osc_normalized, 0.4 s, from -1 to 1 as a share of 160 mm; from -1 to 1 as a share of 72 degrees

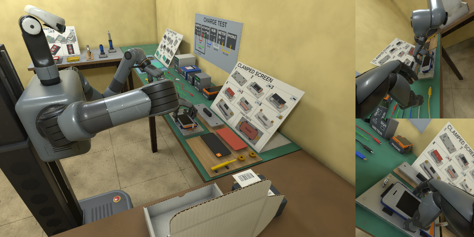R 575 40 831, 3 -5 -100, 100 0 3, 72, tips 17 3 123, 28 91 124, 6 91 124, -14 42 56. L 502 251 920, 18 -13 -97, -57 80 -21, 40, tips 17 -18 123, 26 -75 125, 6 -75 124, -13 -41 67. Base. Camera 228 -766 1398, 30 78 -55, 93 -36 0

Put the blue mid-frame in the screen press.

[0.001, -0.002, 0.013, 0.002, 0.012, 0.007, -0.19, 0.000, 0.000, 0.000, 0.000, 0.000, 0.000, 0.000, 0.000, 0.000, 0.000, 0.000, 0.000, 0.000, 0.000, 0.000, 0.000, 0.000, 0.000, 0.16, 0.000, 0.000, 0.000, 0.000, 0.000, 0.000, 0.000, 0.000, 0.000, 0.000, 0.000, 0.000, 0.000, 0.000, 0.000]
